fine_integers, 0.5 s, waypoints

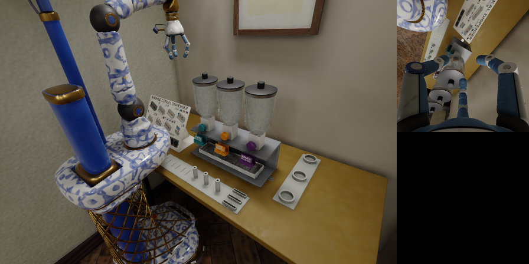R 370 -16 545, -1 0 -100, 100 -7 0, 60, tips 0 -38 147, 32 19 147, -33 19 147. Base. Camera -364 -742 716, 65 56 -52, 61 -78 -8
36993,-1601,54464,-22933,-21459,99,5966,0,-3816,14677,3240,1894,14685,-3265,1906,14676,0,0,0

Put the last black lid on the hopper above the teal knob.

done
